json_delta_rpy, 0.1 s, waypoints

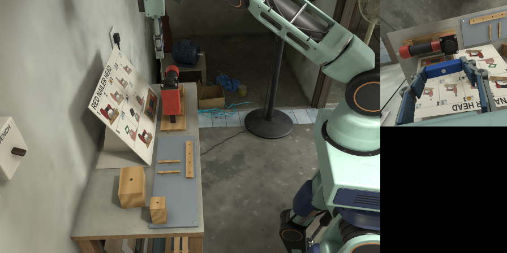R 605 -315 321, 0 0 -100, -26 97 0, 75. Base. Camera 293 633 783, 17 -75 -64, -98 -19 -4

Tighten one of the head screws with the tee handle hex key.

{"arm": {"position": {"x": 0.0, "y": 0.0, "z": 2.0}, "rotation": {"roll": 0.0, "pitch": 0.4, "yaw": 0.4}, "grip": 0.47}, "base": {"forward": 0.2, "left": -0.2, "turn_left": 0.0}}
